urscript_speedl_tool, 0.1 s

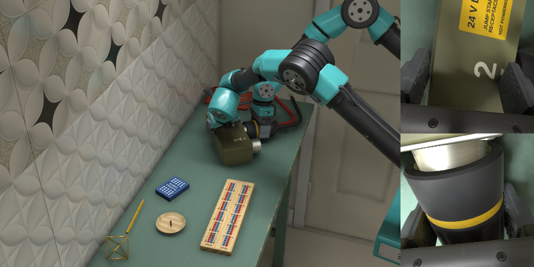R 186 1072 1560, -6 98 -17, -25 15 96, 70. L 55 1019 1519, 2 80 60, 95 -20 24, 80. Camera 1106, -1 57 82, 100 2 0

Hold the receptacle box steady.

speedl(in_tool([0.011, -0.004, 0.001, 0.70, -0.03, 0.08]), a=5) # right
rq_move(93) # right
speedl(in_tool([-0.005, 0.003, 0.002, 0.00, 0.00, 0.00]), a=5) # left
rq_move(39) # left
